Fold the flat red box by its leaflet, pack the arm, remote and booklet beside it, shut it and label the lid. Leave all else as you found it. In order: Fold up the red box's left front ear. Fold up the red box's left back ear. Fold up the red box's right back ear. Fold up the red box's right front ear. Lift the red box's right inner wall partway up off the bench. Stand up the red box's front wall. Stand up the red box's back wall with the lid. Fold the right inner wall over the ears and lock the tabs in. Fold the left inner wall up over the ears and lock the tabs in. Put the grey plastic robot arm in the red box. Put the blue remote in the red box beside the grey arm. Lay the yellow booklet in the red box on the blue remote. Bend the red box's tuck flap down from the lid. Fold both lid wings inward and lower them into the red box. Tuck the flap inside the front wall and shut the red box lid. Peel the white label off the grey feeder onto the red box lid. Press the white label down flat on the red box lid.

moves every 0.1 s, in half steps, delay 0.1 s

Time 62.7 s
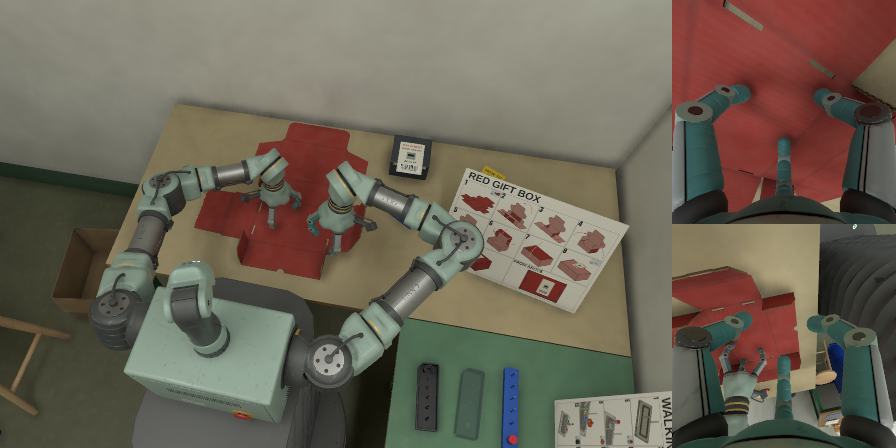C561 R502805412486599492425485435063t500453647i531518647m469518647e570751381 L463847458501600500425500566081t500546646i545476646m458476646e399781429

R492568497501484488500t500512500i496498500m504498500
R495564502502486490500t500509500i499500500m501500500
R496556502503488492500t500505498i491495497m509495497
R496538502t500503500i499499500m501499500
Rt500504499i495497498m505497498
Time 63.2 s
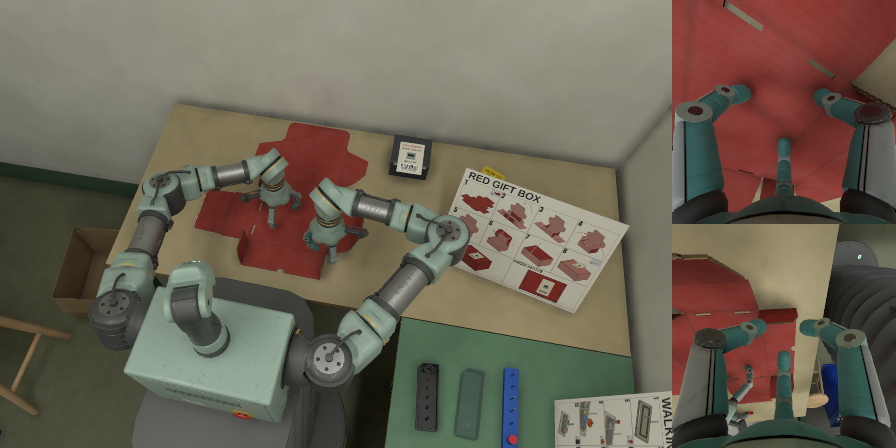C561 R501820411497600493433493426041t500469646i524514646m476514646e566756386 L463847458501600500425500566081t500546646i545476646m458476646e399781429

R498504501501500497500t500511497i489494495m510494495
Rt500501500i500501500m500501500
Ri506503502m495503502
hold
hold
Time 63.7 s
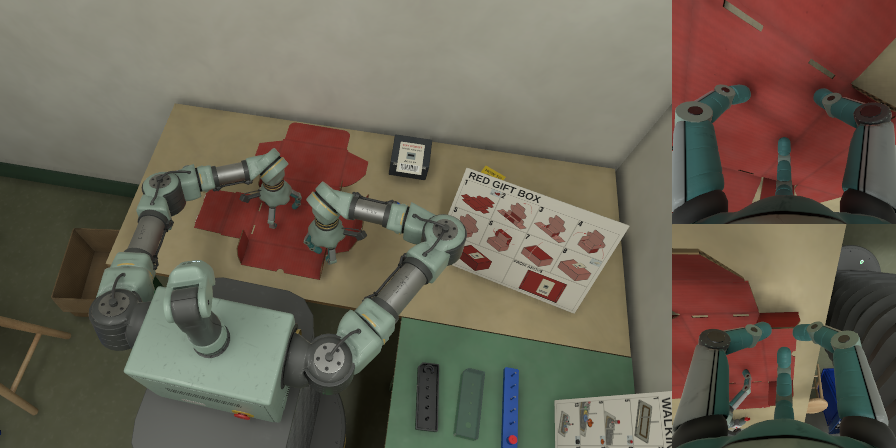C561 R501822411499600494434494425031t500474645i519512645m481511645e565757387 L463847458501600500425500566081t500546646i545476646m458476646e399781429

Rt500500501i502501501m498501501
hold
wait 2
R500522500
R498544501
R500558500
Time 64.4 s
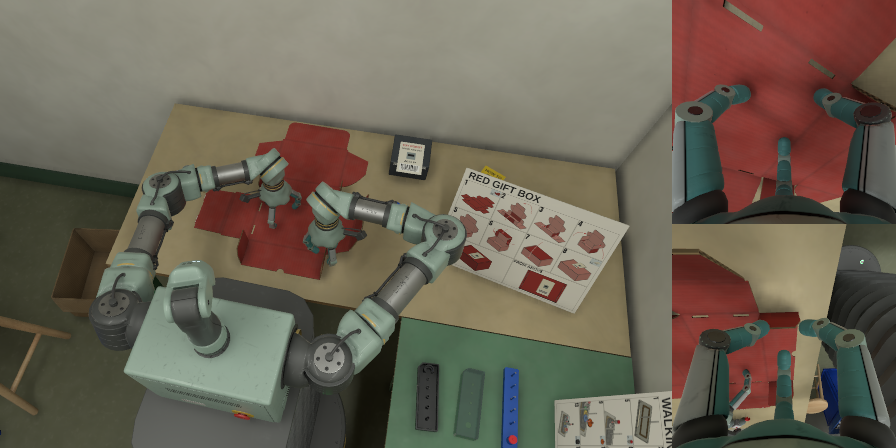C561 R501823411499600494434494425040t500472647i525514647m476514647e565757387 L463847458501600500425500566081t500546646i545476646m458476646e399781429

R498554501
R497548499
R497540499
R497528499
R500514500
